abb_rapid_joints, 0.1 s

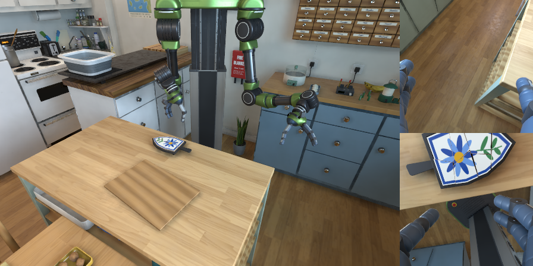R joints 3 -15 145 34 -104 137, 348 -176 1019, 0 -1 -100, -56 -83 1, 70, tips 0 -44 145, 12 43 146, -12 43 147. L joints 44 6 105 61 -106 41, 537 425 988, 75 -4 -65, -9 -99 -5, 126, tips 0 75 145, 12 -74 147, -12 -74 147. Torso joints 682. Base. Camera 1424 -29 1591, -85 -1 -53, -2 100 0
T_ROB_R: MoveAbsJ [3.1,-14.7,144.8,34.1,-104.0,137.1], vmax, fine, tool0;
T_ROB_R: g_MoveTo 70.5;
T_ROB_R: Set_thumb [0.0,-44.5,145.3];
T_ROB_R: Set_index [11.5,43.0,146.3];
T_ROB_R: Set_middle [-11.5,43.2,146.8];
T_ROB_L: MoveAbsJ [43.9,5.6,104.7,61.1,-105.7,41.4], vmax, fine, tool0;
T_ROB_L: g_MoveTo 126.1;
T_ROB_L: Set_thumb [0.0,75.2,145.4];
T_ROB_L: Set_index [11.5,-74.1,146.5];
T_ROB_L: Set_middle [-11.5,-74.1,146.5];
Set_torso [682.4];
Set_base [0.0,0.0,0.0];

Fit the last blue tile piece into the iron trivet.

T_ROB_R: MoveAbsJ [3.8,-14.5,146.4,35.2,-105.4,137.9], vmax, fine, tool0;
T_ROB_R: g_MoveTo 71.2;
T_ROB_R: Set_thumb [0.0,-44.1,145.2];
T_ROB_R: Set_index [11.5,42.6,146.3];
T_ROB_R: Set_middle [-11.5,43.2,146.3];
T_ROB_L: MoveAbsJ [43.8,5.6,104.6,61.0,-105.7,41.5], vmax, fine, tool0;
Set_base [0.1,0.1,0.0];
